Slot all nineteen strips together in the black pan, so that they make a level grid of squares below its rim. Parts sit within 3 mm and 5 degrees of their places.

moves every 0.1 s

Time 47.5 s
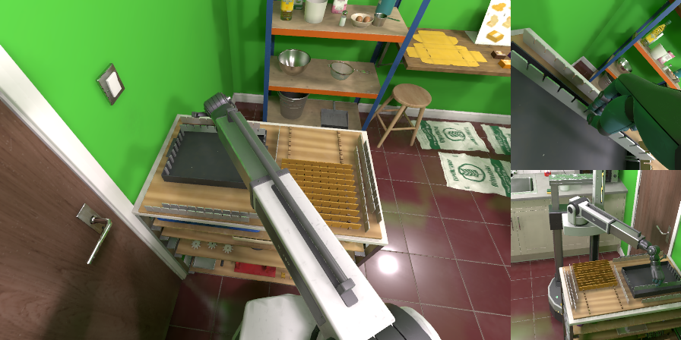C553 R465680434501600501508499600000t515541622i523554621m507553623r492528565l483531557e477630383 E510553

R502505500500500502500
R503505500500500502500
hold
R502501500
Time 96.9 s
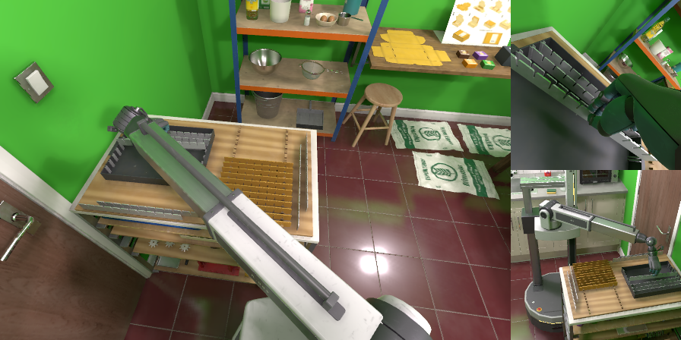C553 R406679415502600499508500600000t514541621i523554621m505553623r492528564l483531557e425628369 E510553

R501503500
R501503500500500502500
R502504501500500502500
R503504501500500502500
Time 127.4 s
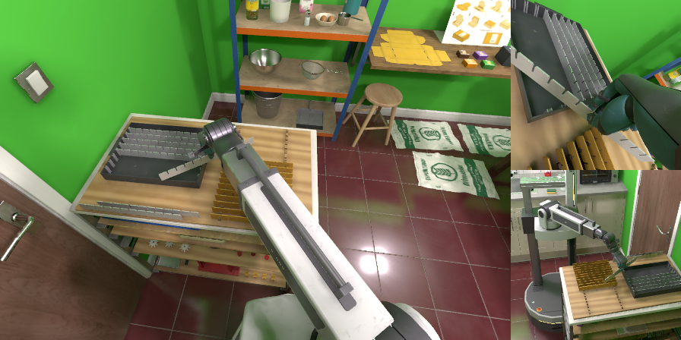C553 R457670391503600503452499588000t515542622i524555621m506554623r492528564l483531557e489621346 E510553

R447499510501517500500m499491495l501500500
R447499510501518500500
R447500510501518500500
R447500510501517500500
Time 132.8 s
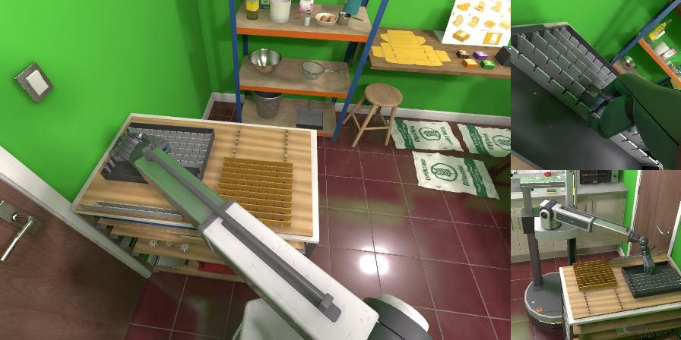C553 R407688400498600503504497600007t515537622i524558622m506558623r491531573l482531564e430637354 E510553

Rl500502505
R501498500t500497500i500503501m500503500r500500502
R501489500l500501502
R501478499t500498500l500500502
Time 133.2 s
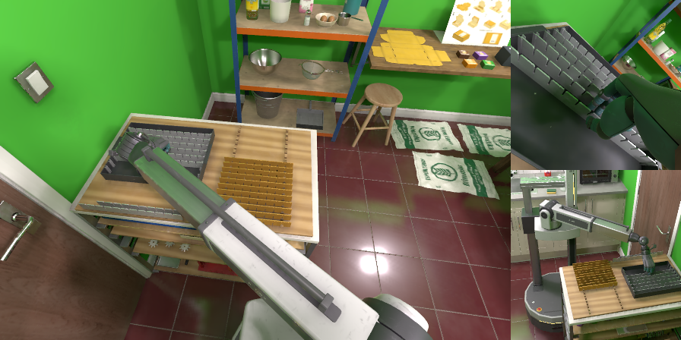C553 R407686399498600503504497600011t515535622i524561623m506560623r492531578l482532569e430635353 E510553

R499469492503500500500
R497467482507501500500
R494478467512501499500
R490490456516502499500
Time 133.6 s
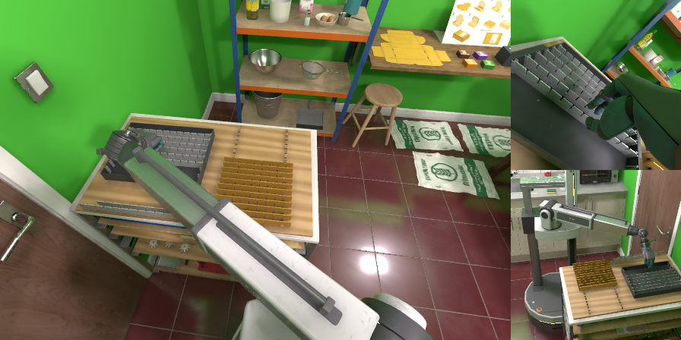C553 R405675392498599512505488599012t515534622i524561623m506561623r492531578l482532570e428628343 E510553

R489498449519502498500
R489500448519502498500
R489502448519502498500
R488501449519502498500t500502500i500498500m500498500
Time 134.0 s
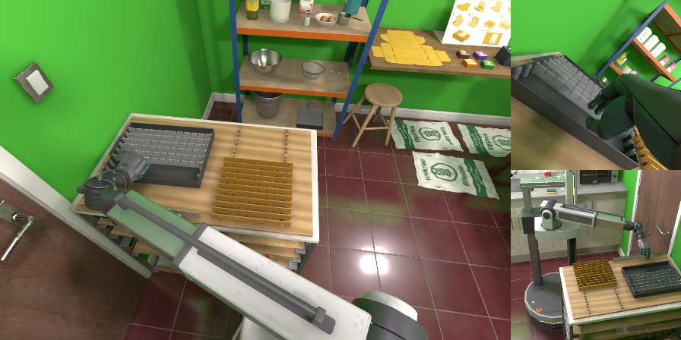C553 R400674372502592539507461592012t515534622i524561623m506561623r492531578l482532570e424636314 E510553

R488502449519502498500t500504499m500498499
R489503450518502498500t501509497i499496499m500496498r500499497l501500498
R490507454517503498500t500501500i500499500m500499500r499500500l500500501
R491513460515503498500t500504499i499497500m500498500r500500499l501500500
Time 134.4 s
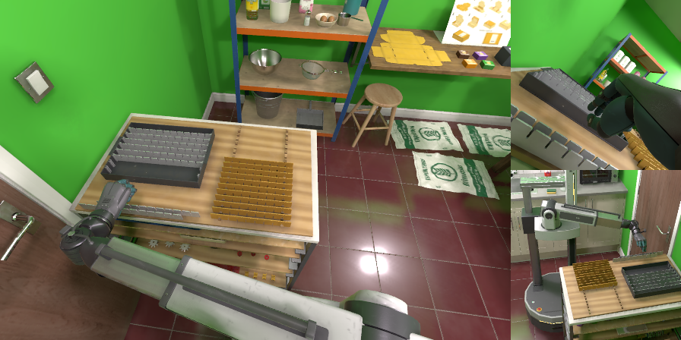C553 R396675351505578562509438578003t516540620i523558622m506558622r491531577l482532569e418648291 E510553

R495518475509501498500t501507497i499495499m500496499r500499496l501500497
R499519490504501499500t500497501i500501500m500501501r500500501l500501501
R501513499m500502501r500501501
Ri501503501r500501502l500501502
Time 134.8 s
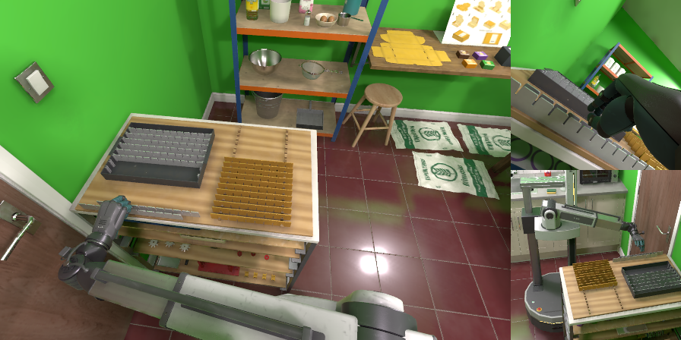C553 R394681345508572569509430571004t516539621i523558622m506558623r491531578l482532569e416658283 E510553

R501500501l501500501
hold
R501500501
R501507501501500499500
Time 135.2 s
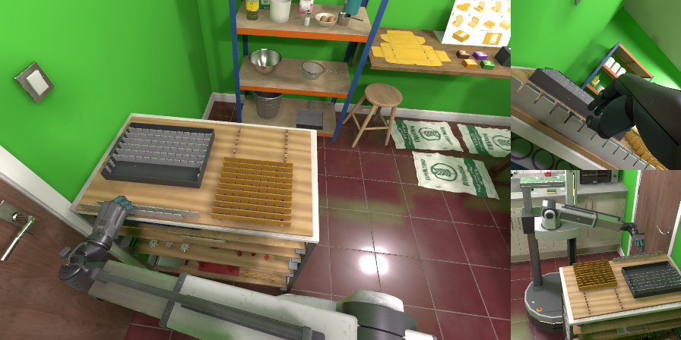C553 R394682345508572569509431572007t515537622i524559622m506558623r492531578l482532570e416659284 E510553

R500514500503500499500
R500515500503500500500
R501512500502500500500
R501506501
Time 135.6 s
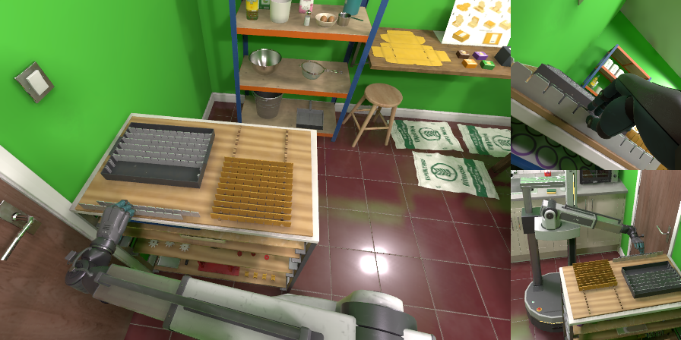C553 R394688344508569572508428569007t515537622i524559622m506558623r492531578l482532570e415665283 E510553

R501502501
R501500500
R501500498
R501499498
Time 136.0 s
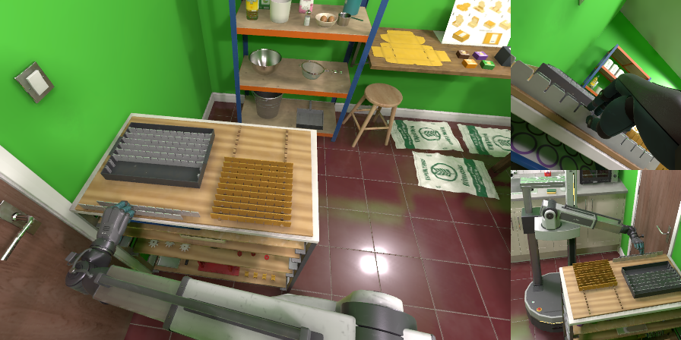C553 R394688344508569572508428569007t515537622i524559622m506559623r492531578l482532570e415666283 E510553

R501499498
R501499498502500500500
R501499499503500500500
R501499501499500500500
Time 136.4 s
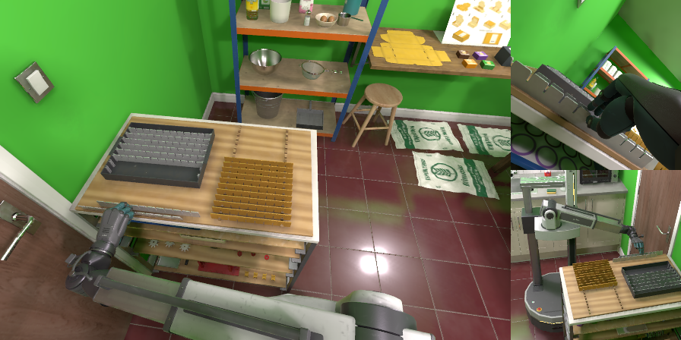C553 R394688343509568573508426567007t515537622i524559622m506559623r492531578l482532570e415667282 E510553

R501499502493500501500
R501499502488500502500
R501499502486500502500
R501499503485500502500
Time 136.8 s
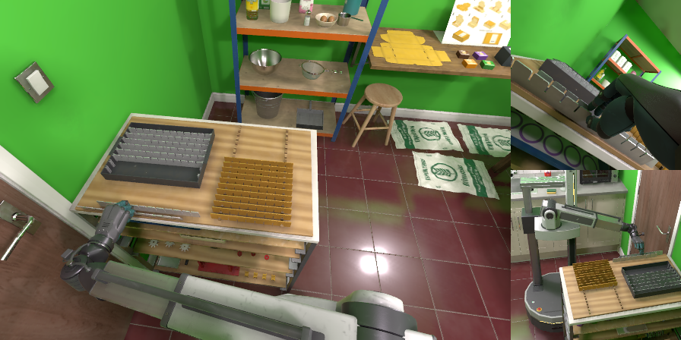C553 R394688343507579561510439578007t515537622i524559622m506559623r492531578l482532570e415660284 E510553

R502499503484500502500
R501499503484499502500
R502499503484500502500
R502499504484500502500
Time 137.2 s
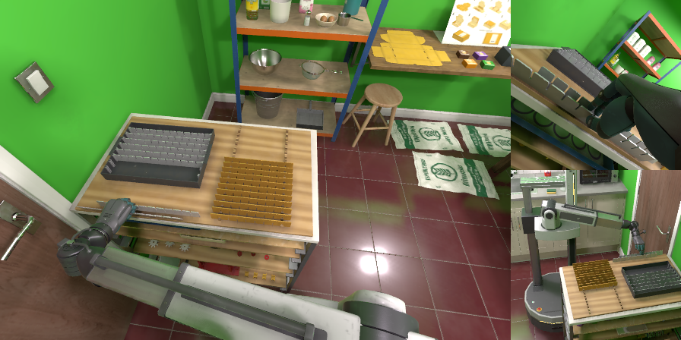C553 R394689344505591541511459590007t515536622i524559622m506559623r492531578l482532570e416651289 E510553

R502500504484500502500
R501500503487500502500
R501500502490500501500
R501499501494500501500
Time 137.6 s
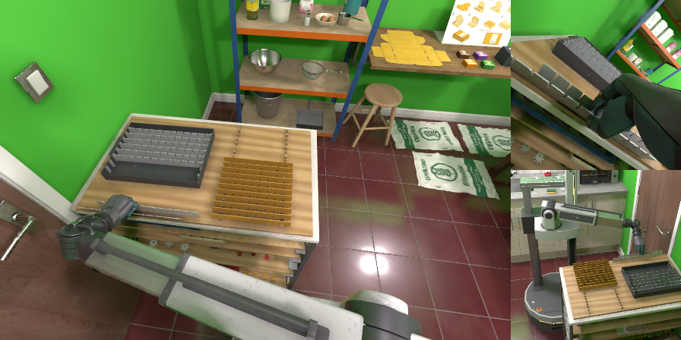C553 R394689344503597525511475596007t515536622i524559622m506559623r492531578l482532570e417644295 E510553

hold
hold
Rt500502500i500499500m500499500
Rt500504499i500498500m500498500r500500499
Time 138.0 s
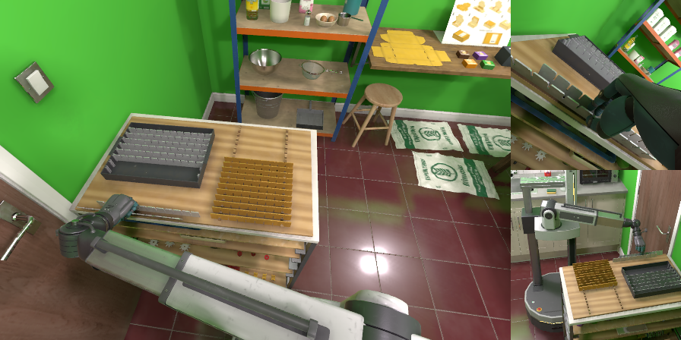C553 R394689344502597524511476596006t515537622i524558622m506558623r492531578l482532570e417644296 E510553

Rt500501500i500499500m500499500r499500500
hold
hold
Rt500502500i500497499m500497500
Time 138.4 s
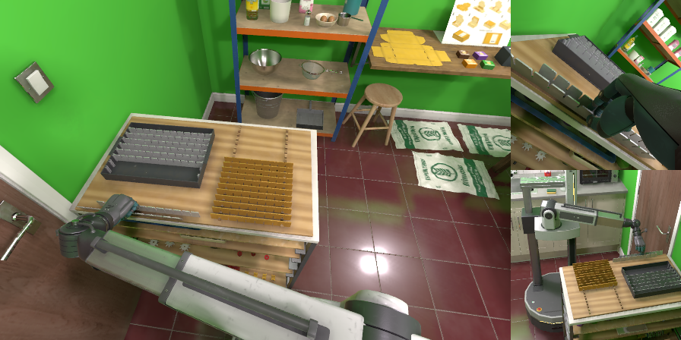C553 R394689344502597524511476596005t515538622i524557622m506557623r491532579l482532570e417644296 E510553

Rt500504500i500495499m500495500r500500499
Ri500496499m500495500
Rt500499500i500497499m500498500
Rt500504498i499500500m500498499
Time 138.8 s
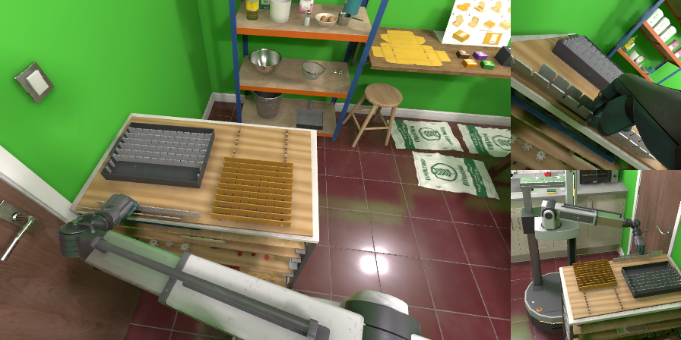C553 R394689344502597524511476596001t515538622i524553621m506554623r491532578l482532570e417644296 E510553

Rt501506497r501499496l501500497
Rt501507498i499500500m500498499l501499496
Rr500499496
Rt500505499i500498500m499497499r500499496l501499497
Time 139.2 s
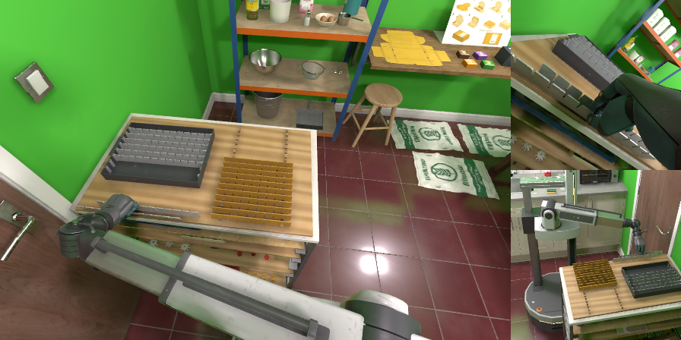C553 R394689344502597524511476596000t515540622i523555621m507554623r492531575l482531566e417644296 E510553

Rr500499496
hold
R501499501t501508497i499497499m500495497r500500497
R501497499500499500500t501513495i499494498m500492496r500499496l501500498
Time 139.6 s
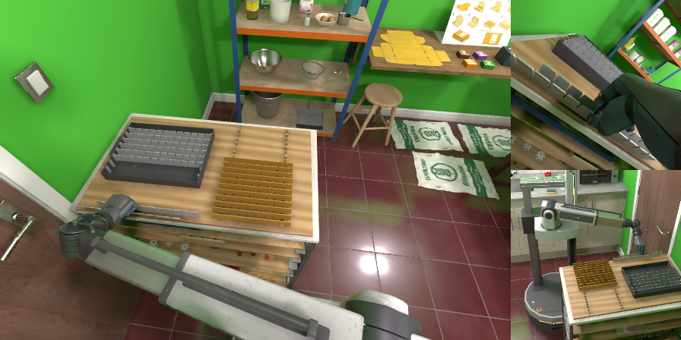C553 R394689344502597524511476596000t515540622i523554621m506554623r492530572l483531564e417644296 E510553

R501495498500498500500t502515494i499493498m500491496r500499496l501500497
R501492496500498500500r500499496l501500496
R500488495r500499496l501500497
R500480495500499500500t501515493m498492496r500499496l501500497
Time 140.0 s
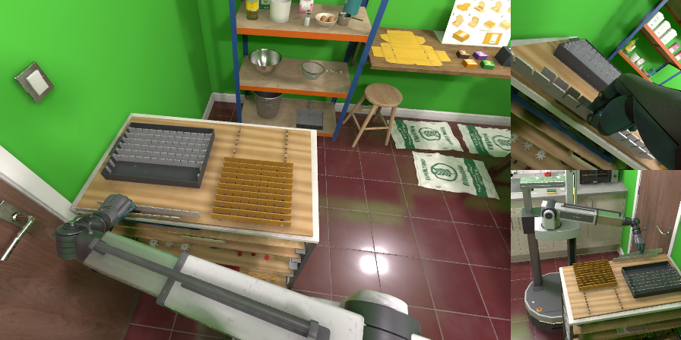C553 R393685342502597524509476597000t515540622i524553621m507553623r492528567l483531559e418641294 E510553

R500475495i498495498r500500496
R501476496
R501482498
R501491500
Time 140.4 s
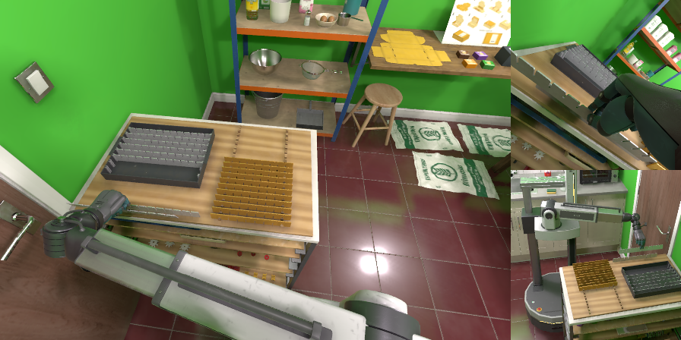C553 R393677340502597524508476597000t515541622i523553621m506553623r492528565l483531558e418633293 E510553

hold
hold
R501490503
R503481508499500500500
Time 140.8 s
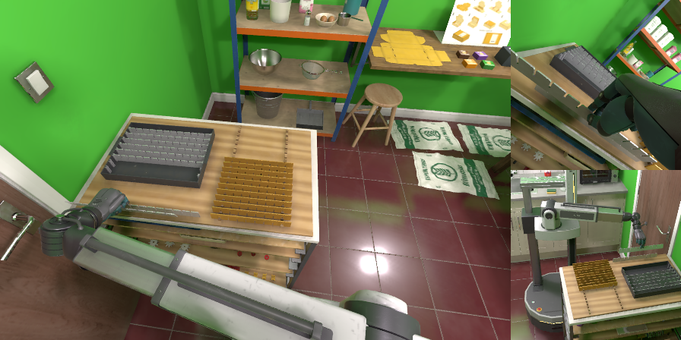C553 R393674341502597524508476597000t515541622i523553621m506553623r492528565l483531558e418632293 E510553

R506482523497500500500
R509488538494500500500
R511494549493500500500
R512497552493500500500
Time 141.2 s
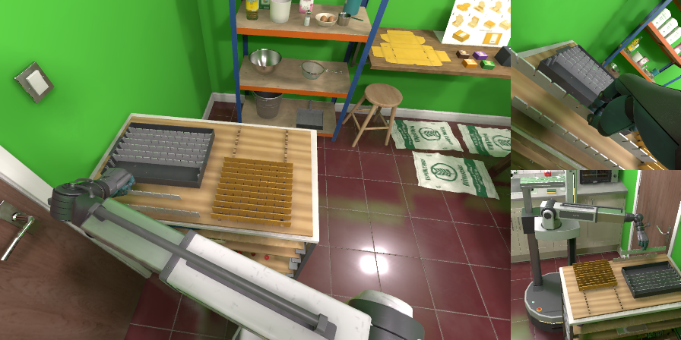C553 R397670356502599516508484598000t515541622i523553621m506553623r492528565l483531558e420625307 E510553

R513499552494499499500
R513499552494499499500
R513499552493500500500
R512499552493500500500
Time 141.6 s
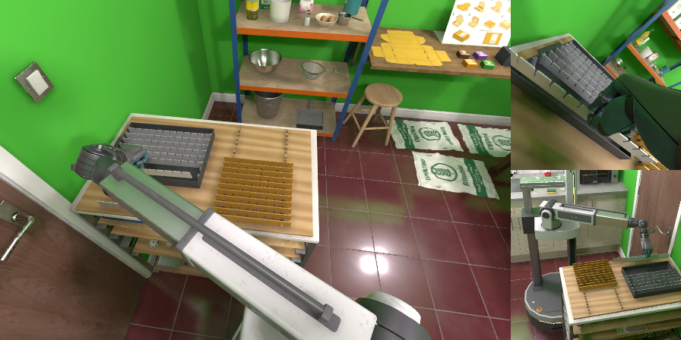C553 R401670377503600506508494600000t515541622i523553621m506553623r492528565l483531558e422622330 E510553

R511500549494499500500
R510502543495499500500
R508506529497500500500
R505510515498500499500
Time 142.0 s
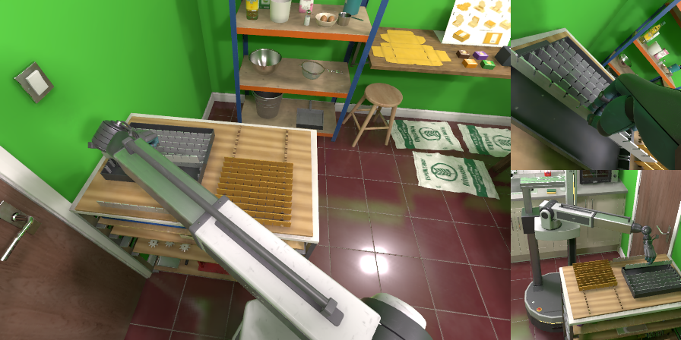C553 R404672392504600499507501600000t515541622i523553621m506553623r492528565l483531558e424622348 E510553

R502508504
R501503501
hold
hold
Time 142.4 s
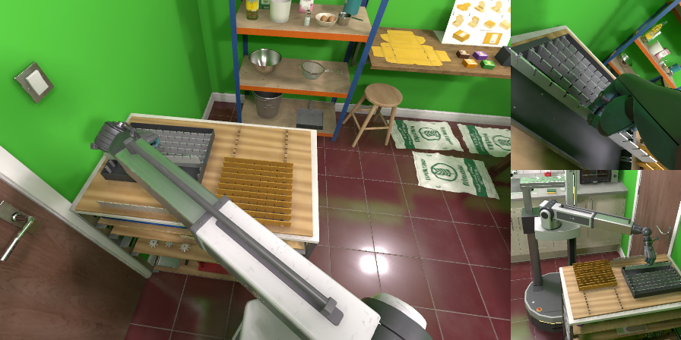C553 R405674393505600499506501600000t515541622i523553621m506553623r492528565l483531558e424623349 E510553

R501501501501501501500
R501503501
R501505500
R501505500
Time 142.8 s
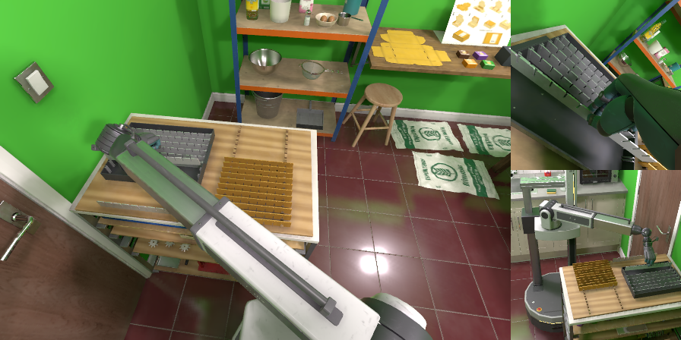C553 R405675392504600499507500600000t515541622i523553621m506553623r492528565l483531558e424625349 E510553

R501505501
R501505501
R501505501
R500504501
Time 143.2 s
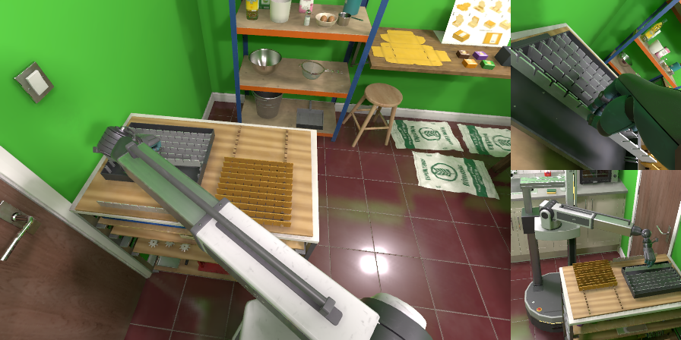C553 R404678393504600499507500600000t515541622i523553621m506553623r492528565l483531558e424627349 E510553

R499503501
R499503501500500501500
R501503501
R501503500500500502500
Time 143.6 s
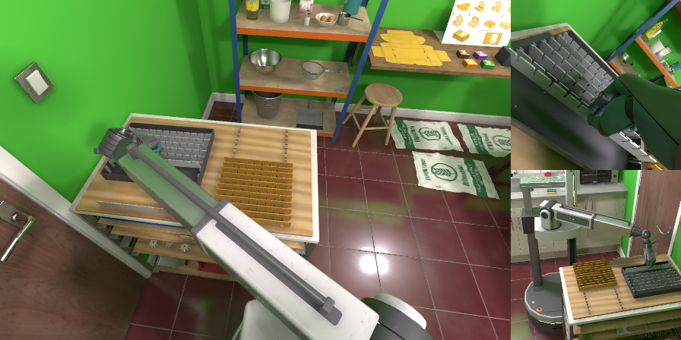C553 R404679393503600500507500600000t515541622i523553621m506553623r492528565l483531558e424628349 E510553

R501503500
R501503501501500502500
R502504501501500502500
R502504501500500503500
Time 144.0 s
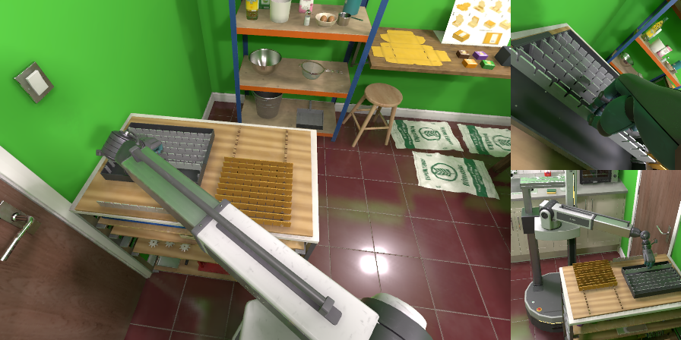C553 R404681393500600500507500600000t514541622i523553621m506553623r492528565l483531558e425630348 E510553

R502503501
hold
hold
hold
R501505501500500499500
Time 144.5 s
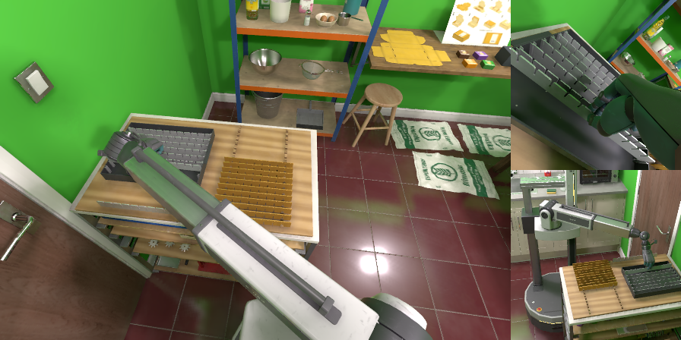C553 R404682393499600500507500600000t514541622i523553621m506553623r492528565l483531558e426631348 E510553

R501511501
R500514500500500498500i500496499r499500498l500500499
R500513500t501511496i500497499m500494497
R500509501t500504499i500499500m500498499r500500499l501500500
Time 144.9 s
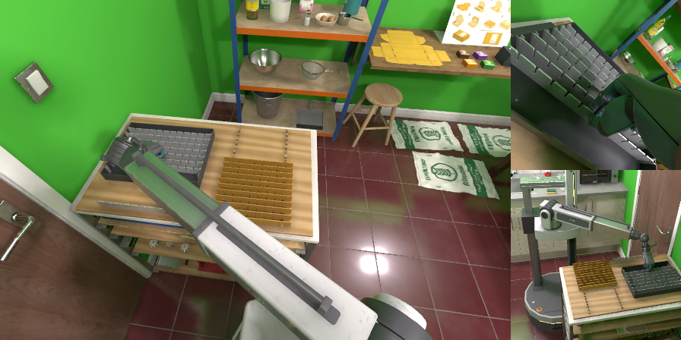C553 R404687393501600500507500600000t515540622i524554621m506553623r492528564l483531556e425635348 E510553

Rt500499500i499500500m500501500r500500501l501500501
Ri499501500
Rt500499500m500501500l500500501
Ri500501501m500501500
Rt500498500i500503501m500503500
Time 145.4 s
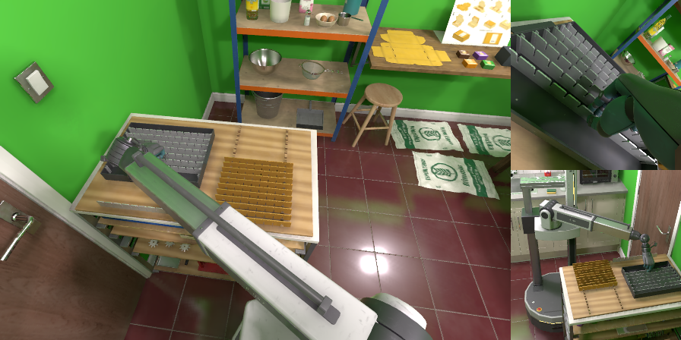C553 R404688393501600500507500600002t514538622i523555621m506555623r492528565l483530558e425636348 E510553

hold
Rr500500501l501500501
Rm500502500r500500504l501499505
Rt501500500i501501500r499502509l500501509
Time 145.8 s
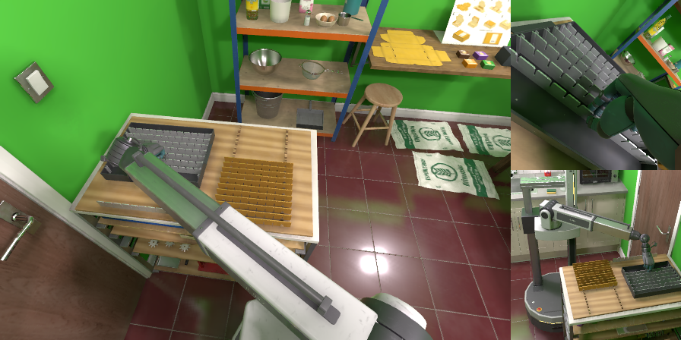C553 R404688393501600500507500600006t514537622i523558622m506558623r492528567l483530559e425636348 E510553

Rl500501506
Rr499501504l500501504
Rr500501503l500501502
Rr500501503l500501502
R501498501t500499500i500501501m500501500l500501502
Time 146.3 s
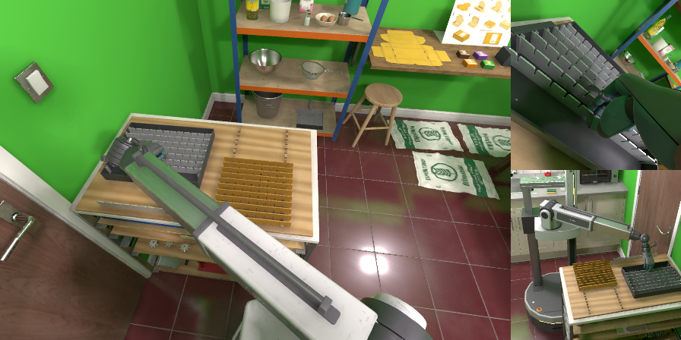C553 R404688393501600500507500600007t515537622i524558622m506559623r491531576l482532567e425636348 E510553

R501490501t500495500i500505501m500505500r500501502l500501504
R502480499l500501504
R502471493l500501502
R502469485l500500502
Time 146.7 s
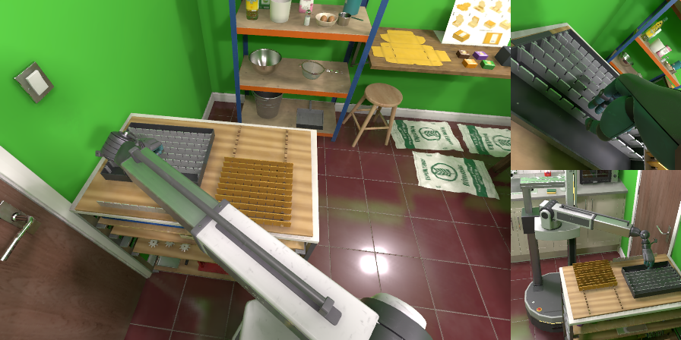C553 R405679391501600500507500600016t515532622i524563623m506563623r491532578l482532570e426630347 E510553

R503477471500501500500l500500501
R505488458
R506496451500502500500
R505498449t500502500i500498500m500498500
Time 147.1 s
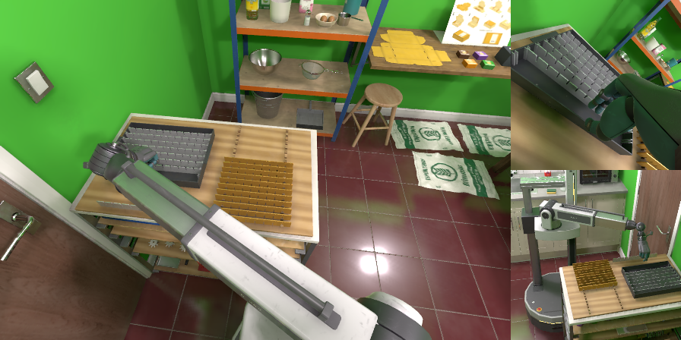C553 R406674373501600501509499600017t515532622i524563623m506564623r491532579l482532570e428624333 E510553

R505500449499501501500t501505499i500496500m500497499r500500499
R505501450499501501500t500502500i500498500m500498500
R505506455499502501500m500499500
R504512462
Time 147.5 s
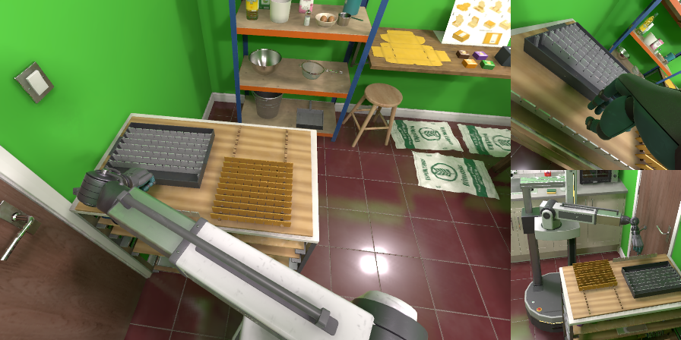C553 R408676353499600501511499599012t515534622i524561623m506561623r491532578l482532570e431625314 E510553

R503516477
R502517491
R501511499
hold
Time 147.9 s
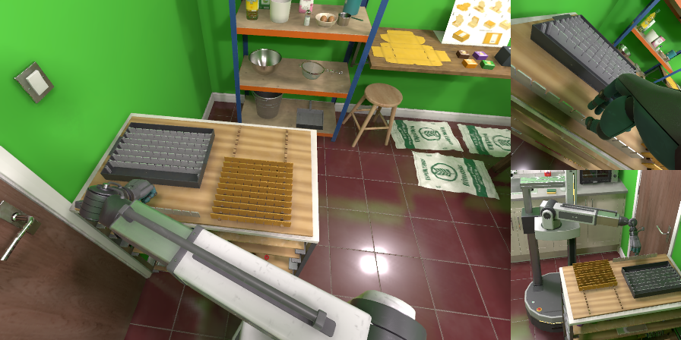C553 R408681348500600500511500599012t515534622i524561623m506561623r491532578l482532570e432630308 E510553

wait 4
R502499501
hold
hold
hold
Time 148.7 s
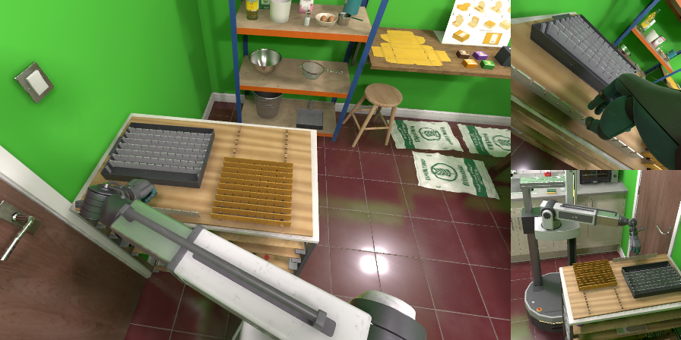C553 R408681348500600500511500599012t515534622i524561623m506561623r491532578l482532570e432630309 E510553

R501506501
R501512501500501500500
R501514501
R501512501
